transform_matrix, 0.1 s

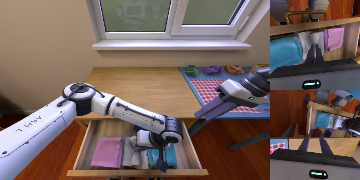R 347 -281 941, 0 33 -94, 0 94 33, 42. L 271 -13 760, 0 39 -92, 0 92 39, 8. Base. Head 0 45. Camera 151 0 1289, 71 0 -71, 0 -100 0
right matrix: -1.000 0.002 0.000 0.347 0.002 0.943 0.332 -0.281 0.000 0.332 -0.943 0.941; gripper: 0.042
left matrix: -1.000 0.004 -0.001 0.271 0.003 0.920 0.391 -0.013 0.002 0.391 -0.920 0.760; gripper: 0.008
base: 0.000 0.000 0.000
head: -0.001 0.785

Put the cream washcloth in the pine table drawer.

right matrix: -1.000 0.002 0.001 0.347 0.002 0.943 0.333 -0.281 0.000 0.333 -0.943 0.942
left matrix: -1.000 0.004 0.000 0.271 0.003 0.902 0.431 -0.022 0.002 0.431 -0.902 0.753; gripper: 0.005
